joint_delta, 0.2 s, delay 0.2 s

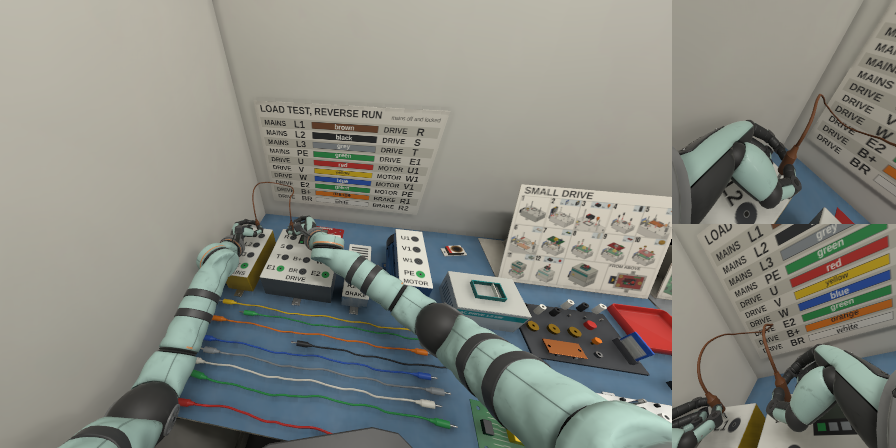R joints 52 9 -39 65 5 -36 129, 667 64 133, 42 82 -39, 89 -46 -1, 3, tips 16 28 90, 15 48 91, 5 39 52. L joints 36 12 -4 73 20 -33 91, 697 163 119, 62 -71 -34, -75 -67 4, 2, tips 16 -28 90, 17 -48 92, 6 -38 53. Torso joints 268. Base. Head -7 36. Camera 134 -10 603, 74 -10 -66, -12 -99 1

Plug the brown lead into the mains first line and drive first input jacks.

R481478516473379554511497t500508497i501492495m500500500 L497490496465440583469498t501491496i501510494m500500500 B500500500
